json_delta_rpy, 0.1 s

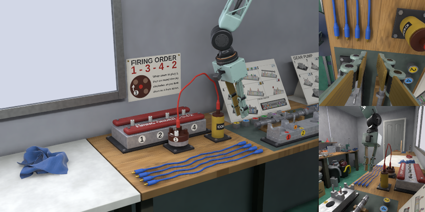R 311 -566 151, -32 2 -95, -5 -100 -1, 24. Camera 1348 615 653, -46 -84 -29, -87 48 -3

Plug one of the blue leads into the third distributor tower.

{"arm": {"position": {"x": 5.4, "y": 2.5, "z": -6.7}, "rotation": {"roll": 0.4, "pitch": 4.0, "yaw": 0.8}}}
